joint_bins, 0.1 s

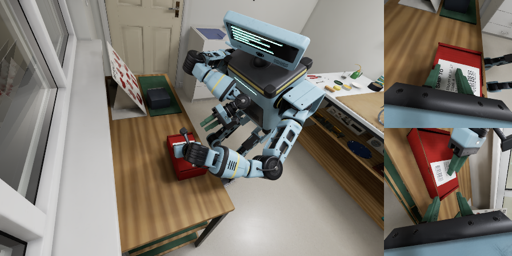R joints 132 -7 -98 109 55 -109 34, 454 72 146, 75 -16 -64, 63 -12 77, 40. L joints 93 26 -48 74 98 -85 -65, 592 86 81, -14 -72 -69, -98 20 -1, 37. Torso joints 321. Base. Camera 904 501 734, -46 -54 -71, -84 52 16

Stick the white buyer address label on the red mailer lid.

133 130 128 133 134 129 130 94 127 128 128 127 128 128 127 87 129 128 128 128
